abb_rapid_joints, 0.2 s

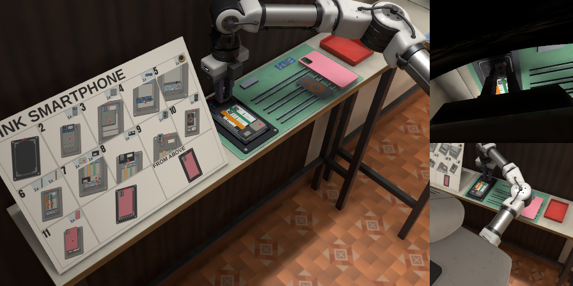R joints 13 103 -86 77 -78 97 -120, 771 269 44, 1 1 -100, 9 -100 0, 20. Torso joints 555. Base. Camera 95 782 783, 55 -40 -74, -58 -81 1
MoveAbsJ [12.7,102.9,-85.7,76.9,-78.5,96.5,-119.9], vmax, fine, tool0;
g_MoveTo 20.3;
Set_torso [554.9];
Set_base [0.0,0.0,0.0];

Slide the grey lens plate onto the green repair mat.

MoveAbsJ [19.5,102.8,-84.7,81.9,-78.0,96.6,-121.6], vmax, fine, tool0;
g_MoveTo 17.1;
